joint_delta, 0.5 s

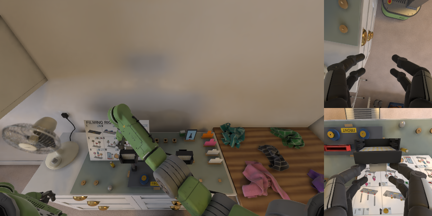R joints -44 23 48 37 129 138 82, 463 182 254, -2 1 -100, -1 100 1, 50, tips 18 -33 146, 18 33 147, -18 32 147, -18 -33 146. L joints 72 4 7 104 114 155 51, 196 550 142, 0 0 -100, -99 -16 0, 59, tips 18 38 146, 18 -37 147, -18 -37 147, -18 37 147. Torso joints 837. Base. Camera 115 3 887, 72 0 -70, 0 -100 0

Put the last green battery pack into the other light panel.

R527465622457418593392495t500502500i500497500m500499500r500503500 L499499501501499501499499t500500500i500500500m500500500r500500500 B500500500
